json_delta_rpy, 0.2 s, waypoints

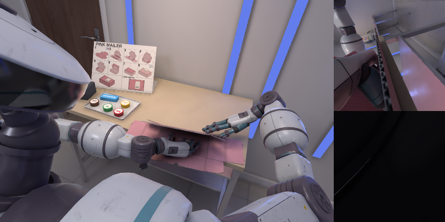R 805 -285 802, -5 11 -99, -33 94 12, 38, tips 73 128 91, 37 183 111, 6 189 126. L 691 -91 812, 95 2 -32, -3 100 -2, 77, tips 19 10 152, 22 -121 155, 8 -55 93. Base. Camera 43 -249 1445, 76 30 -58, 39 -92 4

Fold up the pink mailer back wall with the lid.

{"right": {"position": {"x": -2.5, "y": -2.9, "z": -1.9}, "rotation": {"roll": -5.8, "pitch": -2.1, "yaw": 1.1}, "grip": 0.28, "thumb": {"thumb_x": -0.3, "thumb_y": 0.1, "thumb_z": 0.0}, "index": {"index_x": 4.2, "index_y": -8.2, "index_z": 11.1}}, "left": {"position": {"x": 1.4, "y": 2.8, "z": -10.3}, "rotation": {"roll": 0.9, "pitch": 0.8, "yaw": -0.5}, "grip": 0.53, "thumb": {"thumb_x": 7.3, "thumb_y": -2.1, "thumb_z": 0.8}, "index": {"index_x": 7.0, "index_y": 8.3, "index_z": 1.9}, "middle": {"middle_x": 0.0, "middle_y": 0.0, "middle_z": -0.1}}, "base": {"forward": 0.6, "left": 0.6, "turn_left": 0.1}}
